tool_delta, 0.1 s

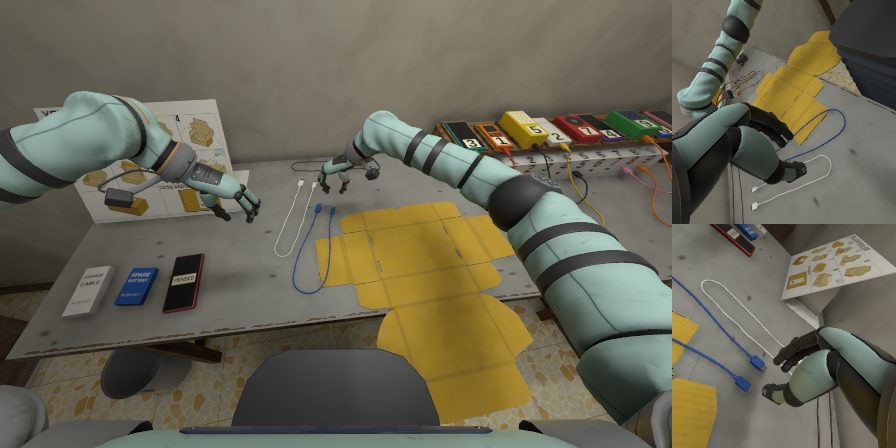R -4 445 443, 0 100 -1, -98 0 20, 26, tips 13 20 105, 20 58 106, 6 59 105. L -187 338 265, 0 100 1, -100 0 -5, 30, tips 13 -18 105, 20 -60 105, 5 -61 106. Base. Head 0 48. Camera 535, 0 81 59, 100 0 0

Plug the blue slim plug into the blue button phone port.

R498505509500498501500t500499500i500500500m500500500 L502503501500500502500t500500500i501500501m499500499 B500500500
